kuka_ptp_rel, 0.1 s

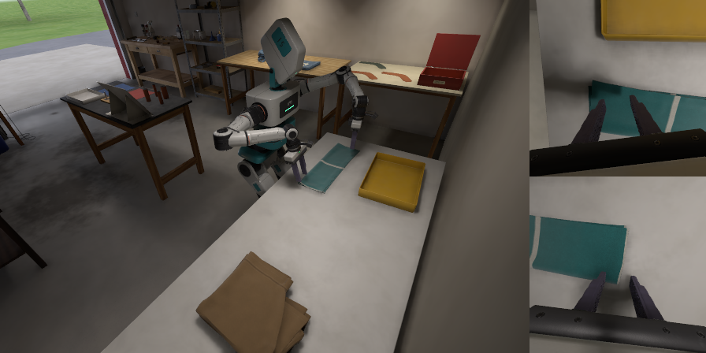R joints 116 76 -113 127 -88 76 -129, 395 -290 64, 20 13 -97, -1 -99 -13, 50. L joints 112 20 -114 81 -67 81 68, 513 106 84, -1 3 -100, 24 -97 -3, 50. Torso joints 263. Base. Camera 883 -1229 872, -49 63 -61, 81 58 -5

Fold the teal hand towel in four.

R: PTP_REL {A1 -0.06, A2 0.68, A3 0.06, A4 0.51, A5 -0.33, A6 -0.54, A7 -0.07}
L: PTP_REL {A1 0.30, A2 -1.94, A3 0.09, A4 0.28, A5 0.78, A6 0.03, A7 5.15}
